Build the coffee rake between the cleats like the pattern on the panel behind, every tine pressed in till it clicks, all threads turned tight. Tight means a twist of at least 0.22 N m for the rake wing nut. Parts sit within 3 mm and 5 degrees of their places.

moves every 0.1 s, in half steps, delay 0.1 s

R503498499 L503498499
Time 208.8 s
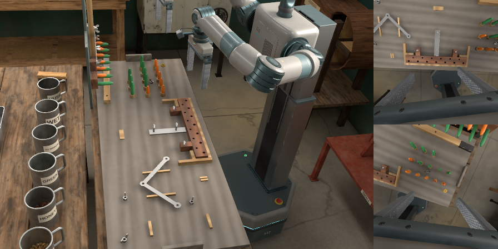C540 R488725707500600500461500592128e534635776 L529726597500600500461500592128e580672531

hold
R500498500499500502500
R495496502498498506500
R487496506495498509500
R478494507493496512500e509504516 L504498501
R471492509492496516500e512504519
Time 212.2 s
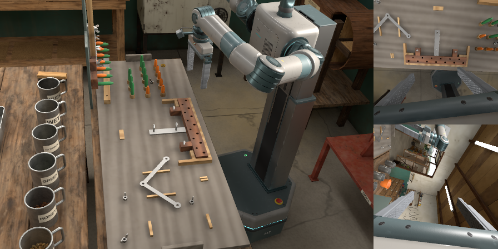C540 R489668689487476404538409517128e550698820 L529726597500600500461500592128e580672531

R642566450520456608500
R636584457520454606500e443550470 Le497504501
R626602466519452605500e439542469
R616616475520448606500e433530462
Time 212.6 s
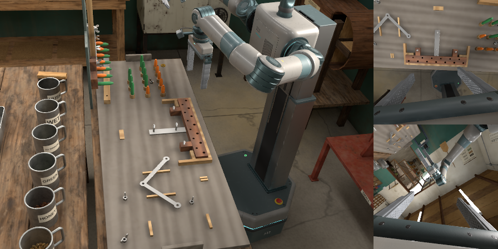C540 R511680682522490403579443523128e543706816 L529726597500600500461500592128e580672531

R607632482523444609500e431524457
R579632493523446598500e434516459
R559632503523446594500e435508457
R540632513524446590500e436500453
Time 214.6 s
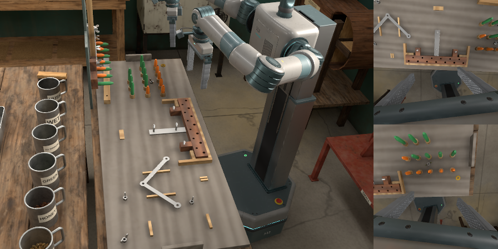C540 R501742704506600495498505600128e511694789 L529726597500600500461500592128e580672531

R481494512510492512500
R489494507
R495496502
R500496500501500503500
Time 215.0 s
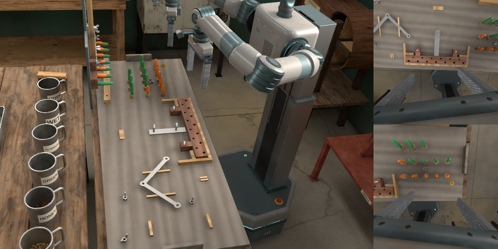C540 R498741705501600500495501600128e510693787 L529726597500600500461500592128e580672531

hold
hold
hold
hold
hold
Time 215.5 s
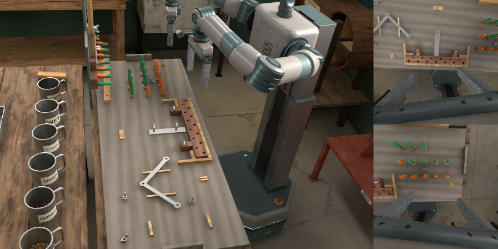C540 R498741706500600500495500600128e510693787 L529726597500600500461500592128e580672531

R505496498
hold
hold
R504498500
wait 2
B500502499
B502511494
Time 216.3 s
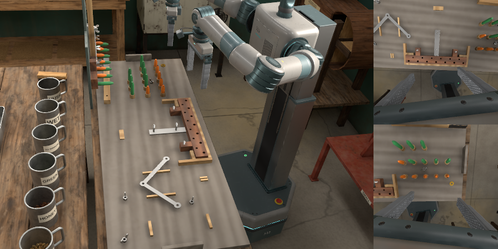C540 R498741705500600500495500600128e510693787 L529726597500600500461500592128e580672531

B505524487
B508538479
B511550474
B513558470
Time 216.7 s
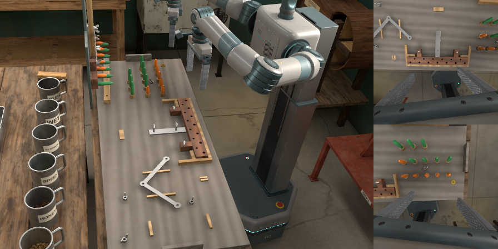C540 R502741701500600499499501600128e518692779 L527725591500600499465501594128e575672519

B514562467
B513561467
B512557469
B510549473
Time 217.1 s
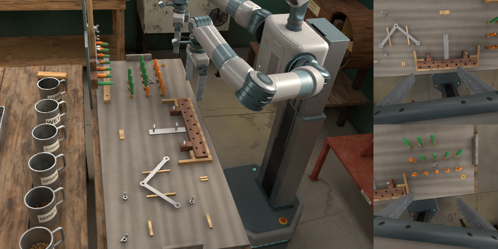C540 R509741686500600500508500600128e534693765 L525726575500600500473500596128e565672501

B508539479
B505526486
hold
hold
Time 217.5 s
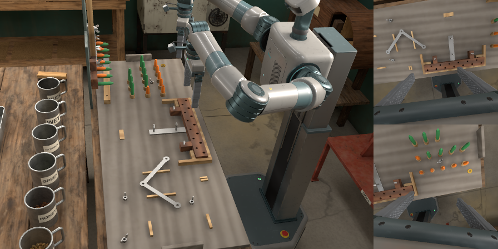C540 R513741678500600500514500599128e540693757 L522726566500600500479500598128e560672492

hold
hold
hold
hold
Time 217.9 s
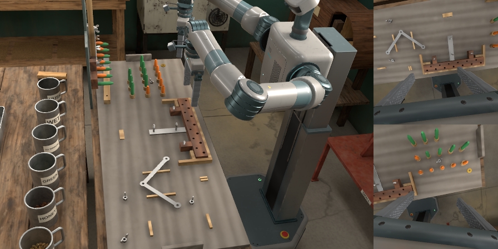C540 R513741681500600500514501599128e540693758 L522725568500600500479501598128e560672493

hold
hold
hold
hold
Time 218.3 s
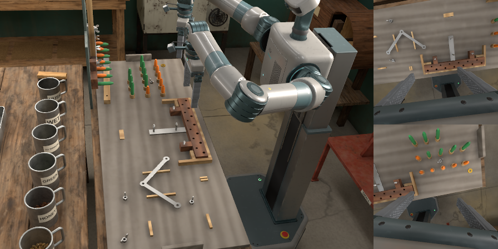C540 R513741679500600500513500599128e540693758 L522726567500600500479500598128e560672492

hold
hold
hold
B501496500
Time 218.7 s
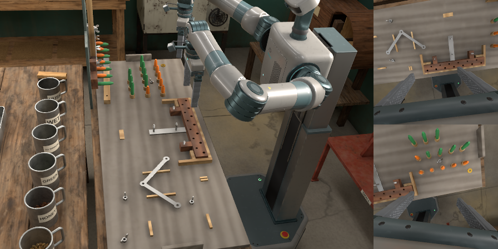C540 R513741680500600500514500599128e540693758 L522726567500600500479500598128e560672493

B504485500
B509469501
B513455502
B515447501
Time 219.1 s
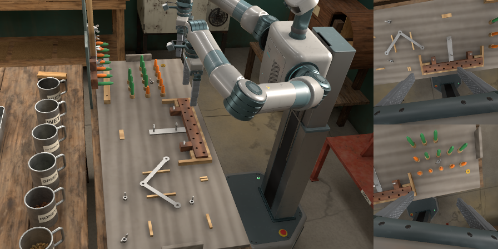C540 R510740685499600501513499599128e534693767 L520726572500600501478499598128e555672502

B515445501
B514450501
B511460501
B506476500
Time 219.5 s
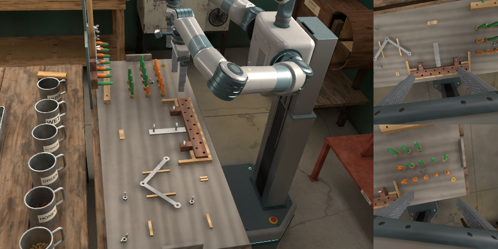C540 R498742707500600499513501599128e524693786 L508726595501600499478501598128e546672521

hold
hold
hold
hold
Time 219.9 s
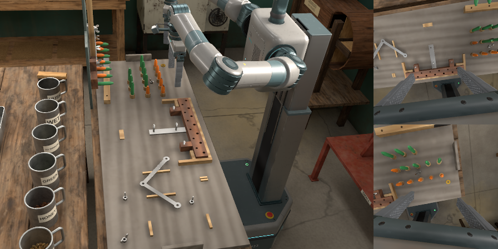C540 R497741709500600500513500599128e523692787 L507726596500600500478500598128e545672522

hold
hold
hold
hold
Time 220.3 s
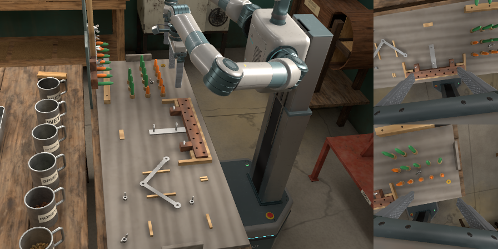C540 R496741710500600500513500599128e523693788 L506726598500600500478500598128e545672523

hold
hold
hold
hold
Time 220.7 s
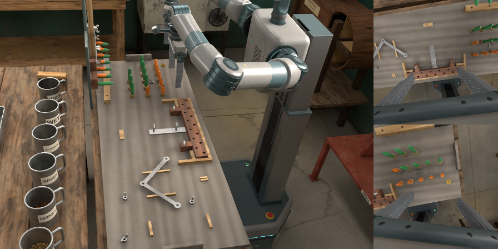C540 R497741709500600500513500599128e523693788 L507726597500600500478500598128e545672523

L470526511504480489460
L439552524508458477460
L411576535514440468460
L400582539516436468460
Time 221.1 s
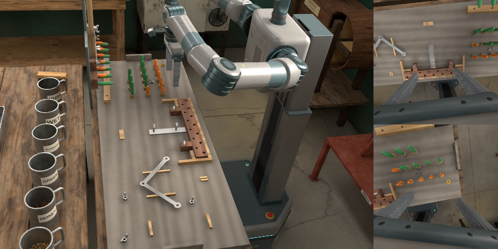C540 R497741710500600500513500599128e523693788 L501730600508600503465500594087e539677528

L399582541520436469461
L401580542521436471500
L399578541525434476500
L397578543526434478500e462574546
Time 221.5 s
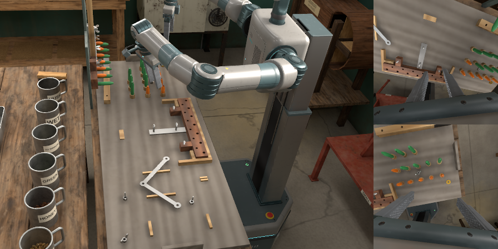C540 R496741710500600500513500599128e523693788 L483745607523595520433501574044e529690537

L393578544530434481500
L391578544531436483500
L387578543533434485500
L385576543534434490500
